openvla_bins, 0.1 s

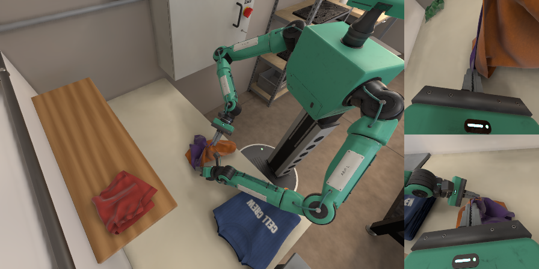R 62 45 998, -48 88 5, -83 -47 29, 3. L -22 188 1044, -69 -2 72, 72 7 69, 2. Base. Camera 1776, 5 -58 -81

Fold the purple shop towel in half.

128 128 128 128 128 128 1 128 128 125 127 126 127 0 128 128 128
